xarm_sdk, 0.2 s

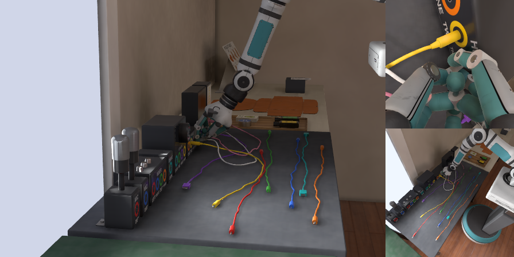R 710 19 40, 56 3 -83, 31 -94 17, 16, tips 0 14 124, 12 -7 146, 5 13 145, 15 -11 102, 22 8 79. Base. Camera 359 1984 519, 19 -96 -21, -98 -19 0
arm.set_servo_cartesian([710.5, 18.8, 40.3, 168.5, -32.0, 24.4])
arm.set_gripper_position(84)
arm.move_thumb(0.0, 14.1, 123.8)
arm.move_index(12.1, -7.4, 145.7)
arm.move_middle(5.3, 13.4, 145.4)
arm.move_ring(15.2, -11.2, 102.3)
arm.move_little(22.5, 8.0, 79.3)
base.move(0.0, 0.0, 0.0)

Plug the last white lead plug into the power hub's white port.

arm.set_servo_cartesian([709.7, 18.7, 40.7, 168.5, -32.0, 24.5])
arm.set_gripper_position(131)
arm.move_thumb(0.0, 27.6, 101.3)
arm.move_index(4.9, 11.9, 136.8)
arm.move_middle(10.3, -6.8, 136.8)
arm.move_ring(12.0, -16.9, 93.0)
arm.move_little(19.4, 5.8, 93.1)
base.move(-0.2, 0.0, 0.0)
